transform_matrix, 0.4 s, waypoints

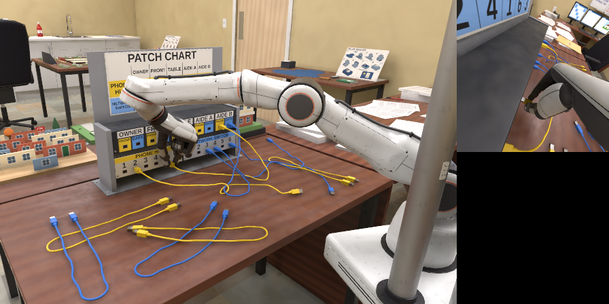R 554 537 76, 23 9 -97, 36 -93 -1, 1, tips 22 49 178, 23 79 179, 9 64 88, -14 61 79, -31 59 72. Base. Camera -505 655 508, 90 -26 -36, -27 -96 2
matrix: 0.905 0.361 0.227 0.554 0.349 -0.933 0.093 0.537 0.245 -0.005 -0.969 0.076; gripper: 0.001; thumb: 0.022 0.049 0.178; index: 0.023 0.079 0.179; middle: 0.009 0.064 0.088; ring: -0.014 0.061 0.079; little: -0.031 0.059 0.072
base: 0.000 0.000 0.000

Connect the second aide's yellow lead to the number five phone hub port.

matrix: 0.902 0.368 0.227 0.560 0.353 -0.930 0.103 0.540 0.249 -0.013 -0.968 0.076; gripper: 0.000; thumb: 0.024 0.063 0.174; index: 0.025 0.063 0.174; middle: 0.009 0.064 0.089; ring: -0.015 0.061 0.078; little: -0.031 0.060 0.072
